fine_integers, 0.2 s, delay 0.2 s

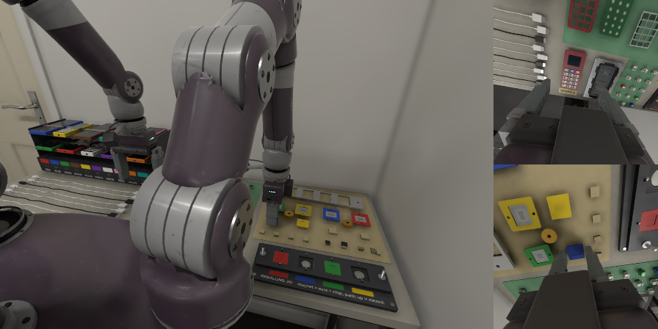R 398 -246 28, 0 0 -100, -100 2 0, 38. L 332 92 143, 0 0 -100, 0 -100 0, 94. Base. Camera -128 -286 438, 88 19 -44, 22 -98 1
39799,-24587,2780,-21974,22435,-20,3779,33189,9243,14346,-31410,2,36,9400,0,0,0

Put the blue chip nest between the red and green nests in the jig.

39786,-24545,2052,-21973,22432,-27,3779,33198,9227,14341,-31405,2,19,9400,-19,-14,0
